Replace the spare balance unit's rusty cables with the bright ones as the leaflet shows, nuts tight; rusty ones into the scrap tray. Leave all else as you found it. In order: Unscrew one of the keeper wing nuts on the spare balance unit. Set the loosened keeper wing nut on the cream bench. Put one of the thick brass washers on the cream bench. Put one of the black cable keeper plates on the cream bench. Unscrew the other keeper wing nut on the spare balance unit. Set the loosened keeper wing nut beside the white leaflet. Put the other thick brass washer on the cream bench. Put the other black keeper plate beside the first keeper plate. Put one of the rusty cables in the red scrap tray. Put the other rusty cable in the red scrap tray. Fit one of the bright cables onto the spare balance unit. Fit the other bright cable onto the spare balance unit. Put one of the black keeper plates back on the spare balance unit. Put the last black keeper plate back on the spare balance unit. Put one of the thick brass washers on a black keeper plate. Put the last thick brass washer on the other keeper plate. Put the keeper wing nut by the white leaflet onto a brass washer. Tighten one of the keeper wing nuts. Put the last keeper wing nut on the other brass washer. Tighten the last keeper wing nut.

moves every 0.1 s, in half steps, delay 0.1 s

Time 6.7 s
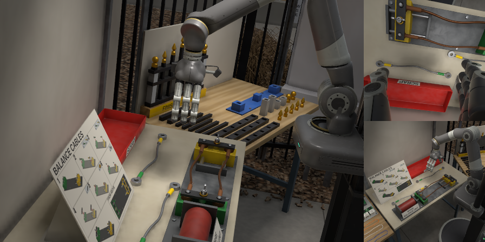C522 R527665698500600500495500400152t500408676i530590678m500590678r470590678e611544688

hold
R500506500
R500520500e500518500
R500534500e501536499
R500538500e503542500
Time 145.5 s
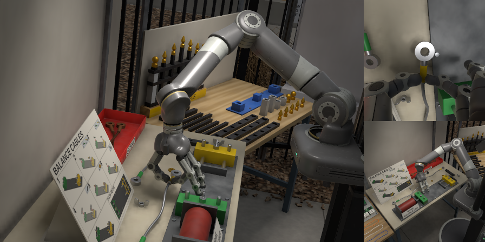C522 R522710649510599497595490469005t500483658i530595676m500511660r470601674e570595718

hold
R504496520
R507492544
R511486566
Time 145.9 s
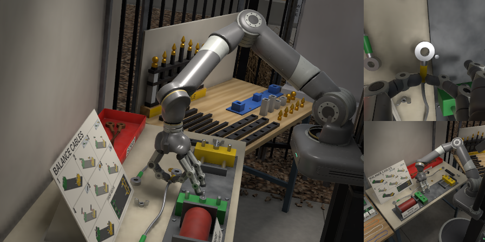C522 R522710650510599497595489469005t500483658i530595676m500511660r470599675e571595719

R513484581499500499500e543486554
R514484590e547488558
R514484595499500499500
R514482595499498499500
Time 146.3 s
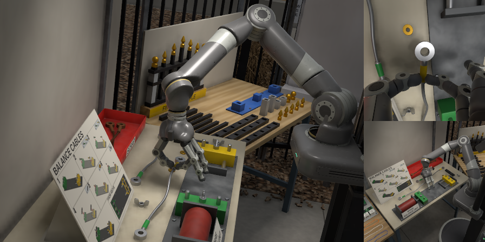C522 R525706670510599496595489469005t500483658i530595676m500511660r470599675e580591730

R516482597
R516482597
R516482597499500499500e555490541
R520482595e558492540
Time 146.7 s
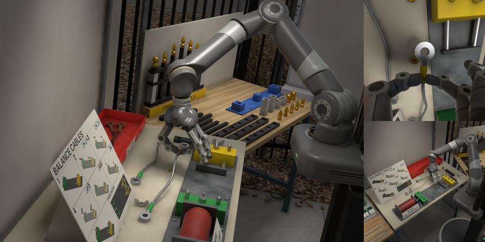C522 R528702692511599496595489470005t500483658i530595676m500511660r470599675e592586739

R527482593499502499500e560486532
R539478585500506500500e565480526
R553476573500510500500
R572476542499516499500
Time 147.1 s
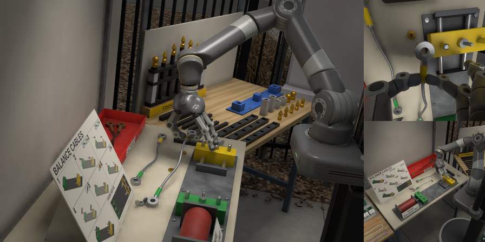C522 R535698712510599494594488468005t500483658i530595676m500511660r470599675e607583748

R585478506500522497500
R588482476501524499500
R585486458500524500500e564462482
R577492458499522499500e554470484
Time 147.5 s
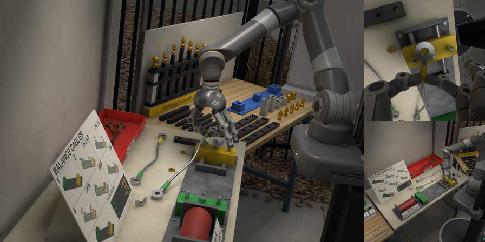C522 R554694712509599493587488452005t500483658i530595676m500511660r470599675e624574747

R563500465499518499500e540478485
R535514478499510499500e515494495
R514522491
R504516498
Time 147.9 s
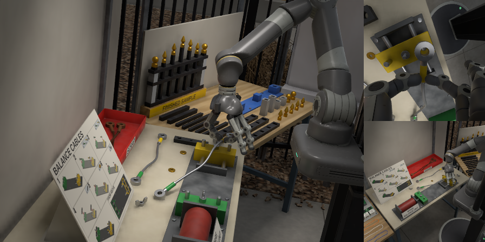C522 R565695706509599492581488443005t500483658i530595676m500511660r470599675e633569744

R500504500
R500500500
hold
hold
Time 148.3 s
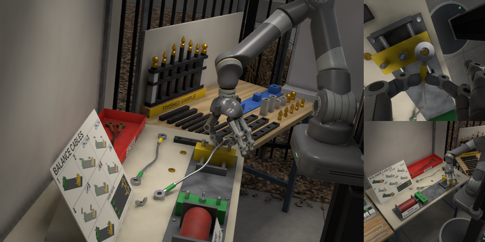C522 R566697705509599492581488443005t500483658i530595676m500511660r470599675e632570744

hold
R499500501497502500500
R499504501496504499500
R499508501496504499500
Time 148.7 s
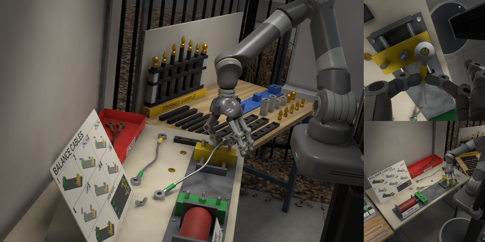C522 R565697706509599490581487443005t500483658i530595676m500511660r470599675e632570745

R500512500
R500516500
R500518500
R500520500
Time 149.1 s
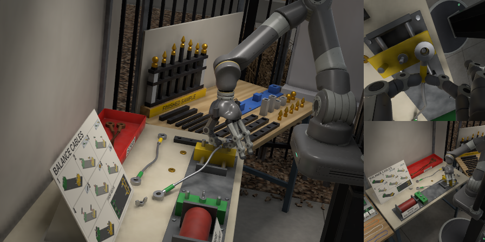C522 R565700706510599489580485442005t500483658i530595676m500511660r470599675e630572747

R500520500
R501518499
R500514500t500512493m500478485r500499500
R500508500
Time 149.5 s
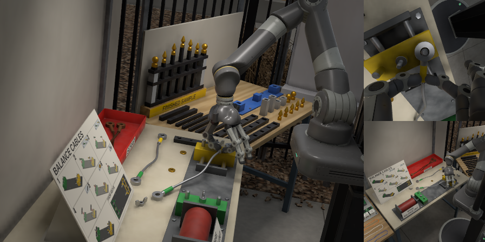C522 R565705706510599489580485442005t500483658i530595676m500511660r470599675e627574748

R499504499
Rr500498501
hold
hold
hold
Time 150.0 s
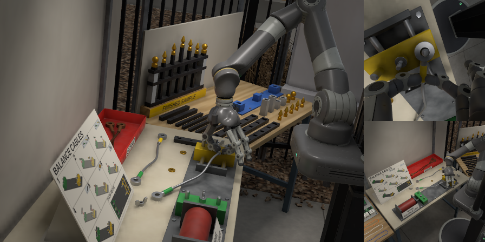C522 R565706706510599489580485442005t500483658i530595676m500511660r470597675e626575748

R500500500t500506497m500488493
Rt500500499m500499500r500501500
Rt500498500m500501500
Rt500497500m500503500
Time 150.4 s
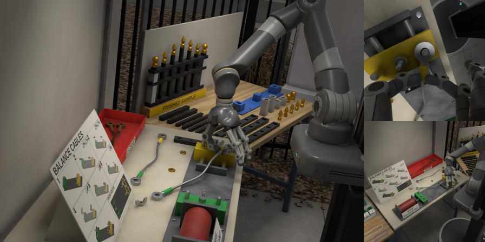C522 R565706706510599489580485442006t500482658i530595676m500511661r470597676e626575748

Rt500496500m500504500
Rt500493500i500509496m500510500r500507496
Rt500486501i500519490m500517500r500517489
Rt500484501i500520489m500519500r500519488
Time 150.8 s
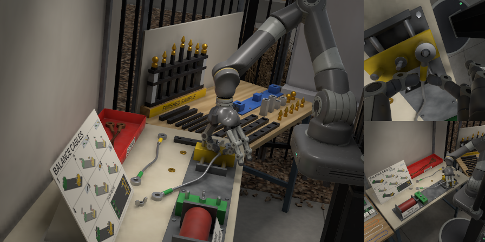C522 R565706706510599489580486442017t500477658i530599674m500517660r470600674e626575748

Rt500488500i500516489r500519487
Ri500511491r500513490
Ri500505496
Rr500504496
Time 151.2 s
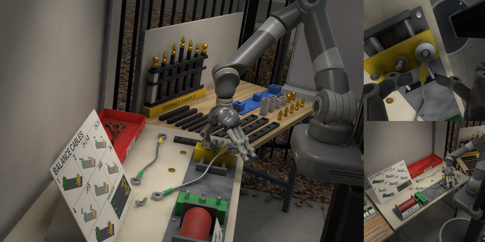C522 R565706706510599489580485442046t500464658i530616665m500534661r470621660e626575748

hold
Ri500505496
Ri500505496r500501499
hold
